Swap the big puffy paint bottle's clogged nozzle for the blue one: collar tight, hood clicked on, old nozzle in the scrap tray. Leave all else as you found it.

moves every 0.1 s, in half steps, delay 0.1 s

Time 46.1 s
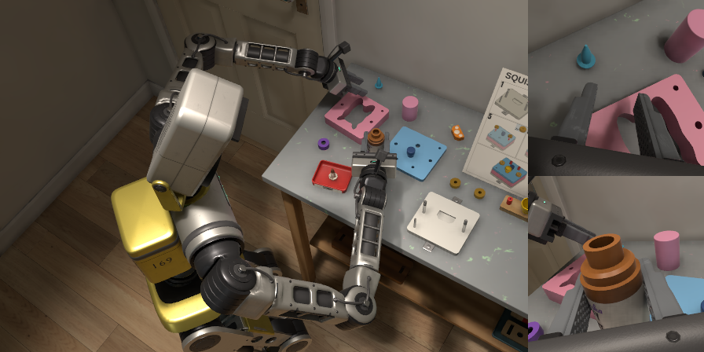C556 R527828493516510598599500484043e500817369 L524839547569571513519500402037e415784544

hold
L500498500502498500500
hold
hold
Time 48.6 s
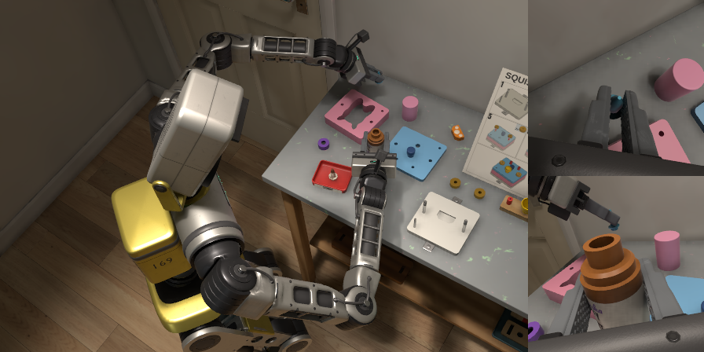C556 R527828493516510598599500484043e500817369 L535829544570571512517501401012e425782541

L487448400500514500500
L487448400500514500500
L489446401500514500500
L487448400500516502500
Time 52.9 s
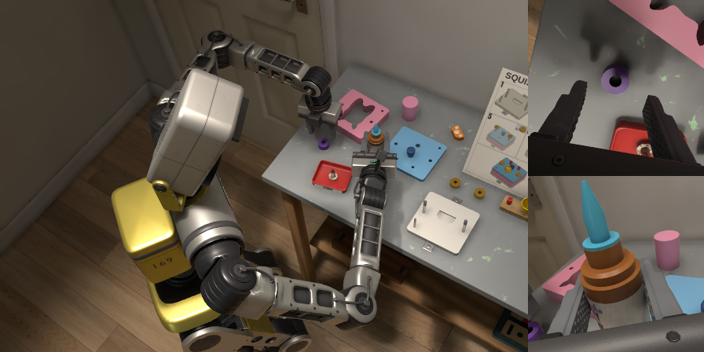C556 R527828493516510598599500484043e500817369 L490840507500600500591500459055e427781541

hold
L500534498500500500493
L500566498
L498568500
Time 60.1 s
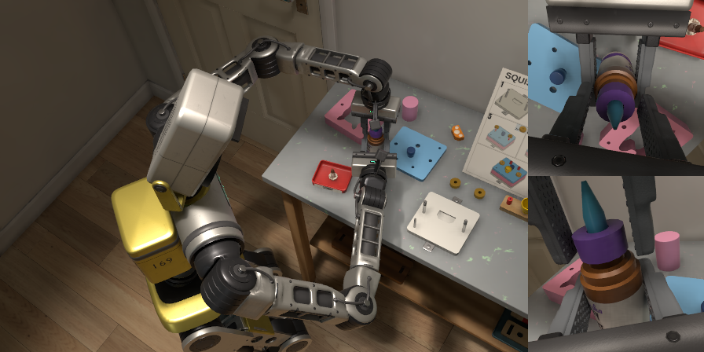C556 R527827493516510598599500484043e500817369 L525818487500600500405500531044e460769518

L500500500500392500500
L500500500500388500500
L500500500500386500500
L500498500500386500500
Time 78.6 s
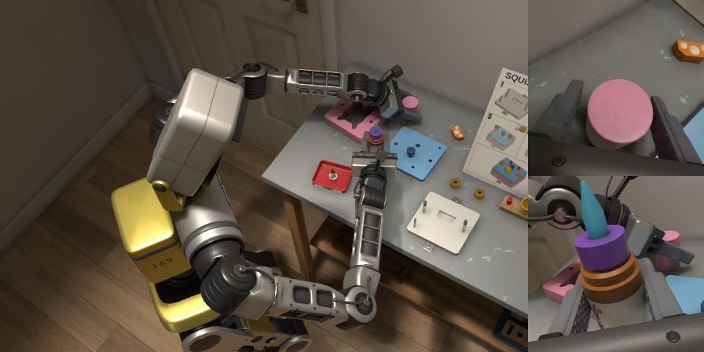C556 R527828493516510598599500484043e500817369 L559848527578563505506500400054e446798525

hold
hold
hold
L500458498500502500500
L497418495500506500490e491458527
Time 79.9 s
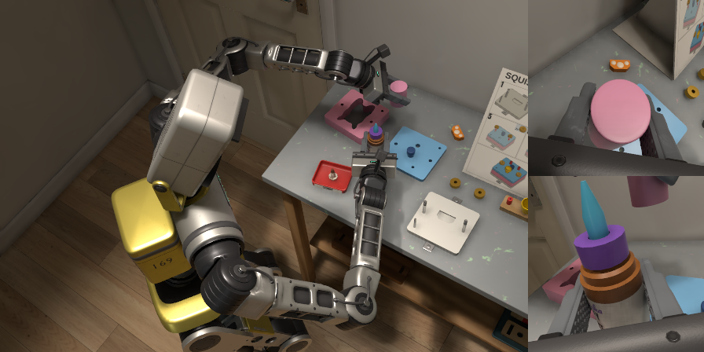C556 R527828493516510598599500484043e500817369 L546808507578563497496500400039e437782536

L453432431500508500500
L449450428498508500500
L450478426498506500500e495488503
L453506429500506502500e498500502
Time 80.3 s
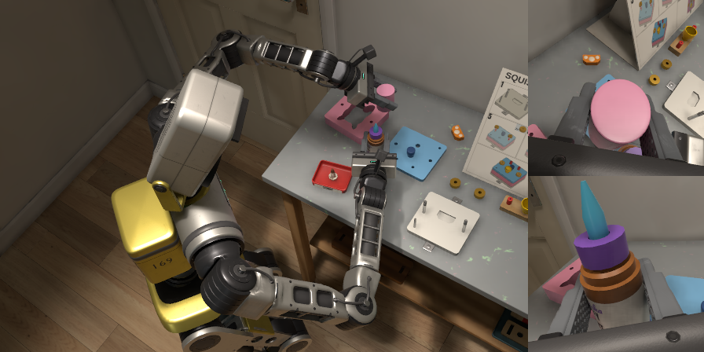C556 R527828493516510598599500484043e500817369 L536797492578563493491500400039e436778538

L468542452e498516500
L486568477500502500500e494532499
L495570493e492532499
L498554498
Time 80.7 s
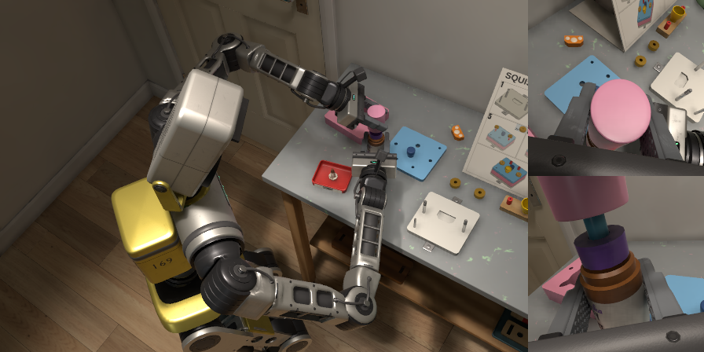C556 R527828493516510598599500484043e500817369 L531807486577563492489500401040e435781537

L500530500
hold
L500500500
hold
L500500500
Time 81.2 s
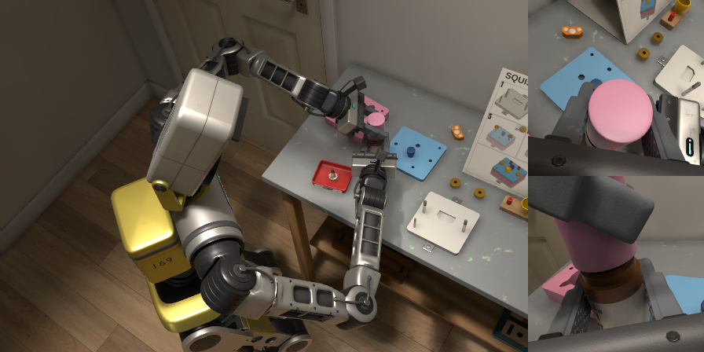C556 R527828493516510598599500484043e500817369 L531812486577563492489500401042e434784537

L500508500
L498516500
L498522500
L500522500
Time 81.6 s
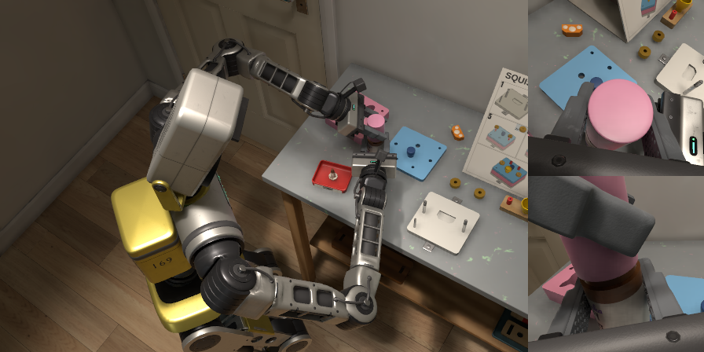C556 R527828493516510598599500484043e500817369 L531814486577563492489500401043e434785537

L500522500
L500524502500500502500
L498522502
L498516502
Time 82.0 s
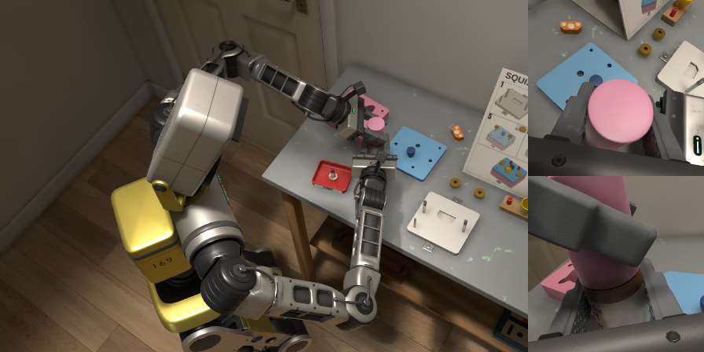C556 R527829493516511598599500484043e500817369 L531817486578562491489500401043e433787537

L498500502
L500486502
L500490500
hold
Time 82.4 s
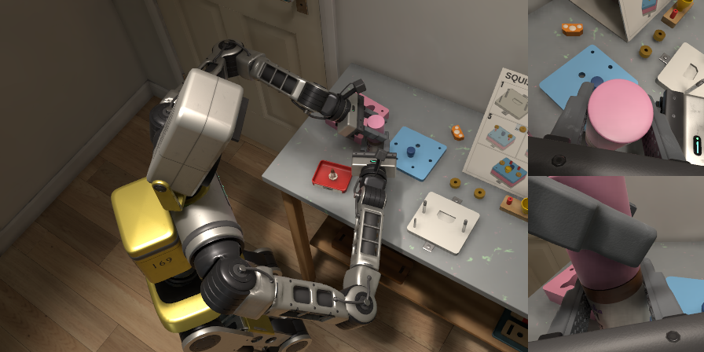C556 R527827493516510598599500484043e500817370 L531815486578562492489501401043e434786537

hold
hold
R500504498500500500532 L498498500
hold
hold
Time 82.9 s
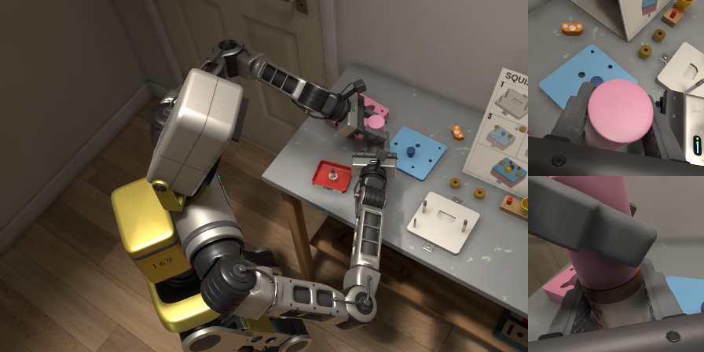C556 R527827493516510598599500484045e501817369 L531815486577563492489500401043e434786537

hold
R497500495 L501496506
R494494475 L507492530
R492486452 L512488557500496500500
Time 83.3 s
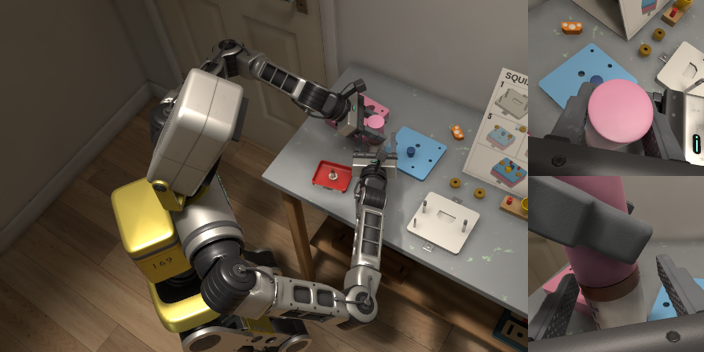C556 R527827493516510598599500484075e501817369 L531815486577563491489500401043e434786537

R490482441 L521490577500488500500e484482511
R488482439 L531496589500480500500
R488482439 L538500598500472500500
R489482443 L541504601500468500500
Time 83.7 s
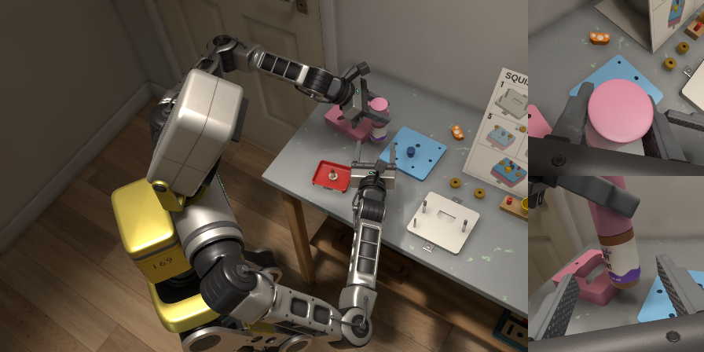C556 R525824479516511598599500484075e496821355 L537813504577563499500500400043e431783539

R492490466 L543506601502466498500
Re502492486 L543506601502466498500
R498500500 L541504603500468500500
L541504603500466500500
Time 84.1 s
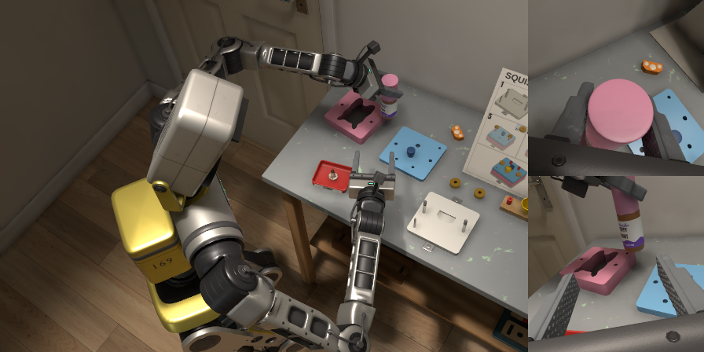C556 R523822473516510598599500484075e495820350 L545814523576563516521500402043e435784537

L540506596500466500500
L536514587500468500500
L525530567500470500500
L513548541502472498500
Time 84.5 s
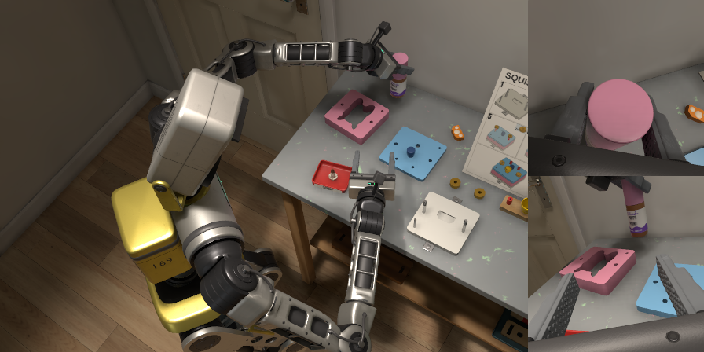C556 R523822473516510598599500484075e495820350 L554817546569563535546500411043e445785531

L505554517502480498500
L501546504500488500500
R500500500 L500526500
L498512498500500500532
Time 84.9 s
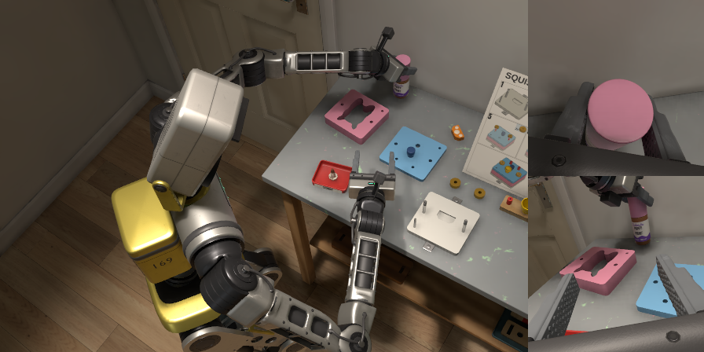C556 R523822473516510598599500484075e495820350 L555826550564563544557500418043e447788528

hold
hold
L500502500
hold
hold
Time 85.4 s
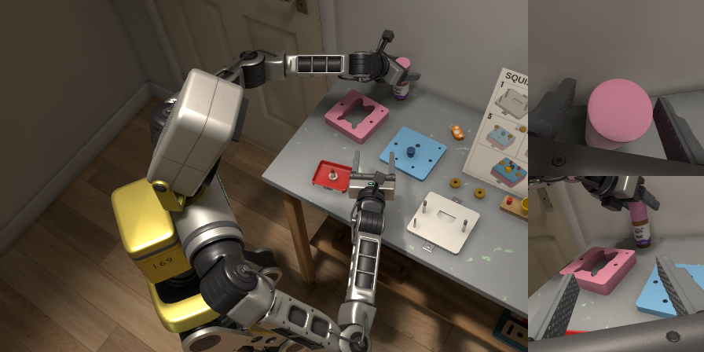C556 R523822473516510598599500484075e496819350 L555828549564563544557500418075e447789528

hold
L480480486e485486518
L462462473
L453452469
L453456467
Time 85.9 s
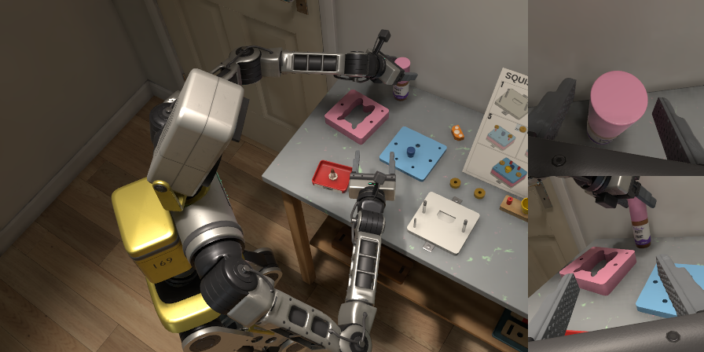C556 R523822473516510598599500484075e496819350 L551824547564563544557500418075e444787531

L453454467
L453452467
L453452469
L456456470
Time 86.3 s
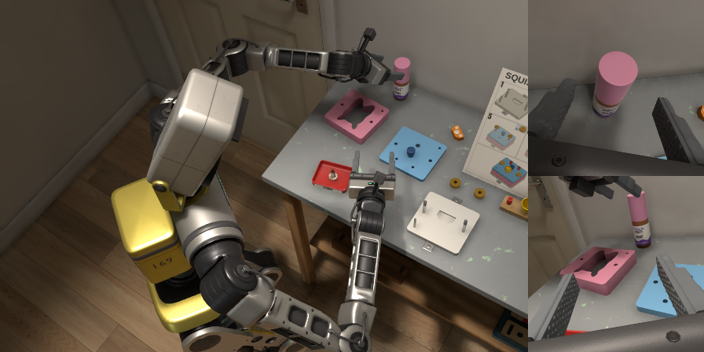C556 R523822473516510598599500484075e496819350 L541814540564563544557500418075e436784536

L473474481
L491490494
hold
hold
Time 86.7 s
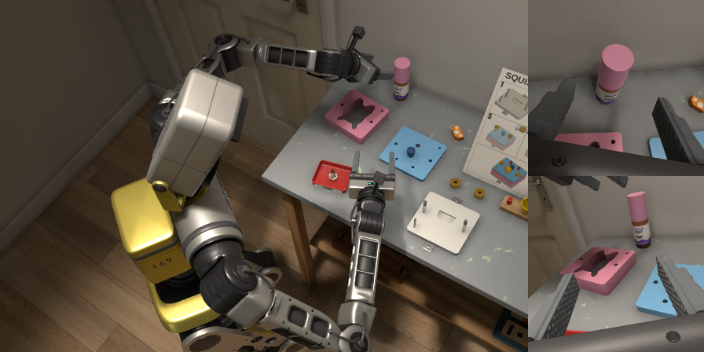C556 R523822473516510598599500484075e496819350 L535809535564563544557500418075e433782538

hold
hold
hold
hold
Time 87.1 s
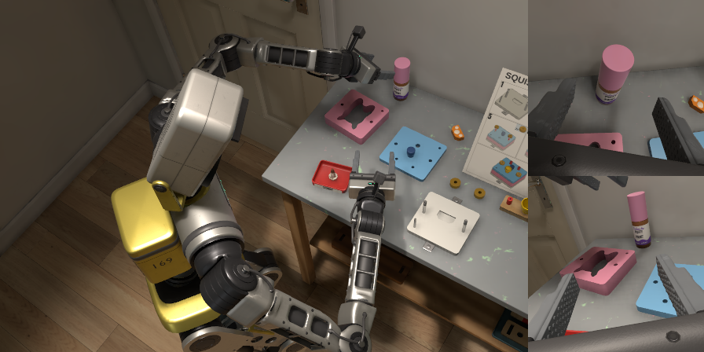C556 R523822473516510598599500484075e496819350 L535808536564563544557500418075e433782538

hold
hold
hold
hold
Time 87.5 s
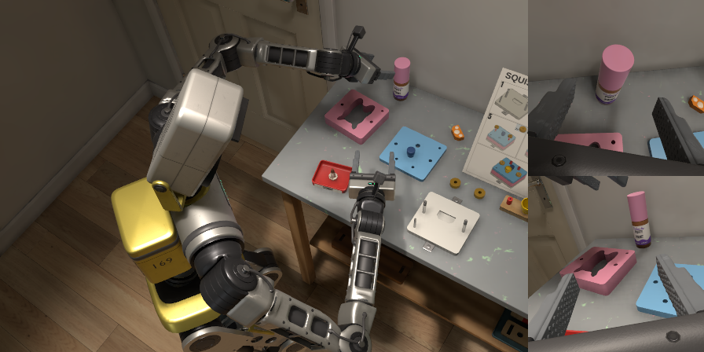C556 R523822473516510598599500484075e496819350 L535808536564563544557500418075e433782538

done
